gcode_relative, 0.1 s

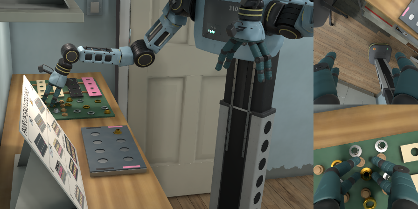R 488 -577 894, 32 -26 -91, -63 -77 0, 21, tips 19 -18 131, 19 19 131, -19 20 131, -19 -19 131. L 431 289 1210, 0 0 -100, 0 -100 0, 112, tips 19 66 131, 19 -66 131, -19 -66 131, -19 66 131. Base. Camera 1382 870 1494, -69 -64 -34, -69 72 5

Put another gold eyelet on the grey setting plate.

T1 G91 G1 X0.0 Y0.0 Z0.0 A0.0 B0.0 C0.0 S10.8
T1 M100 (thumb) 0.0 1.6 0.0
T1 M100 (index) 0.0 -1.5 0.0
T1 M100 (middle) 0.0 -1.2 0.0
T1 M100 (ring) 0.0 1.3 0.0
